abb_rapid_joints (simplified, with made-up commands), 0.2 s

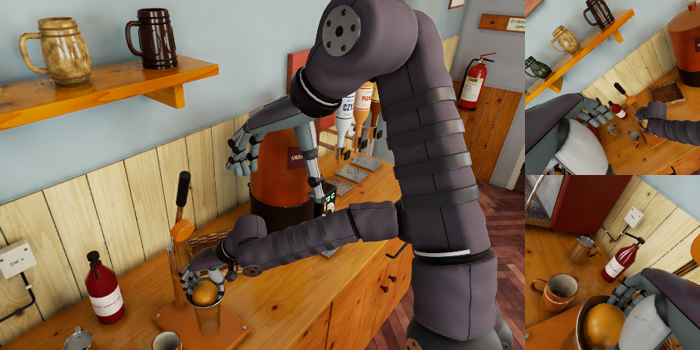R joints -47 41 -15 88 -23 23 21, 660 130 187, 7 5 -100, 87 49 9, 62, tips 15 3 140, 21 80 141, 4 81 141, -12 75 136, -27 78 121. L joints -86 17 -53 36 -23 110 17, 381 164 670, 0 0 -100, -100 0 0, 114, tips 15 24 137, 21 -109 141, 4 -109 141, -13 -110 136, -28 -111 118. Torso joints 526. Camera 97 535 953, 57 -65 -51, -75 -66 0
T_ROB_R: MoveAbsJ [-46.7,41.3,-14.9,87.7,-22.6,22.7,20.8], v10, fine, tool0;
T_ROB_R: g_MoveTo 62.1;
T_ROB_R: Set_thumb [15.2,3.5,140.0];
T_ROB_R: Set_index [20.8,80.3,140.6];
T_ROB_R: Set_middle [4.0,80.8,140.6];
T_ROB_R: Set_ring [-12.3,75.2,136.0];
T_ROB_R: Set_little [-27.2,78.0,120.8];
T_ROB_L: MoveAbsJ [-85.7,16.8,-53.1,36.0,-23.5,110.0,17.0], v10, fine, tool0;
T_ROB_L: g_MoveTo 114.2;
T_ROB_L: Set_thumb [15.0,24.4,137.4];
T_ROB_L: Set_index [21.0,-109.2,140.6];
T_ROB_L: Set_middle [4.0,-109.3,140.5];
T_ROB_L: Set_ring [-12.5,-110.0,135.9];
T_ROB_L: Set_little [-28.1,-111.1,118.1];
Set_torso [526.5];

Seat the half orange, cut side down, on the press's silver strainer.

T_ROB_R: MoveAbsJ [-46.8,41.2,-15.1,88.0,-22.6,22.5,20.8], v10, fine, tool0;
T_ROB_R: g_MoveTo 47.2;
T_ROB_R: Set_thumb [16.2,9.4,140.0];
T_ROB_R: Set_index [20.8,76.3,140.6];
T_ROB_R: Set_middle [4.0,78.8,140.6];
T_ROB_R: Set_ring [-12.4,75.6,136.0];
T_ROB_R: Set_little [-27.2,77.8,120.8];
T_ROB_L: MoveAbsJ [-85.7,16.8,-53.0,35.9,-23.5,110.1,17.0], v10, fine, tool0;
